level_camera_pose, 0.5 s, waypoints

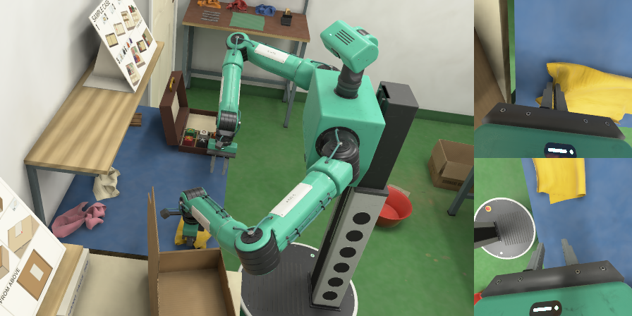R 69 1146 1402, -7 97 -23, -100 -6 6, 36. L -10 1214 1082, 0 100 5, 6 -5 100, 4. Base. Camera 2007, 8 61 79, 99 -13 0
R517787600493597477400494506036 L497803521500600505506495600004 B500500500

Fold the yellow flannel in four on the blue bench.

R518792580496595470400497506035 L497804520500600504506496600005
